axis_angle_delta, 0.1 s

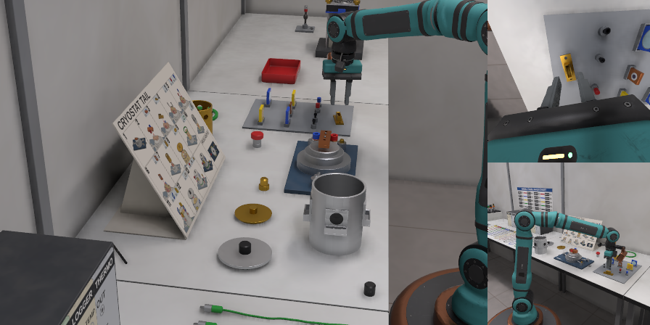R 319 -551 66, 0 0 -100, 99 -17 0, 31. Camera 954 1374 827, -16 -89 -44, -99 17 1

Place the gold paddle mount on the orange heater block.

position: 0.0 -0.1 -0.5; rotation: 0.24 0.09 -0.97 0.2
